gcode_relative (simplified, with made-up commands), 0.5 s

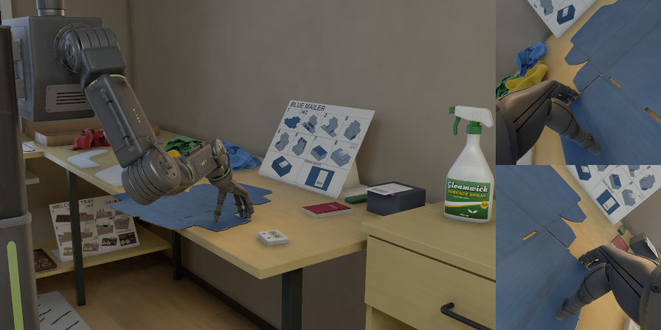R 432 -189 16, -9 -2 -100, 98 17 -9, 81, tips 13 -10 103, 18 89 104, 4 90 105, -11 90 102, -24 88 86. L 366 200 16, -9 -2 -100, -98 -17 9, 81, tips 13 11 103, 18 -89 104, 4 -87 105, -11 -90 102, -24 -88 86. Base. Camera -368 -1420 478, 56 80 -21, 82 -57 0

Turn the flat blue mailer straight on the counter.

T1 G91 G1 X-46.9 Y-16.4 Z0.7 A-0.1 B0.2 C-5.7 S80.6
T2 G91 G1 X-9.3 Y-12.3 Z-0.1 A0.0 B0.2 C-5.7 S80.6
T2 M100 (middle) 0.1 -3.0 -0.2
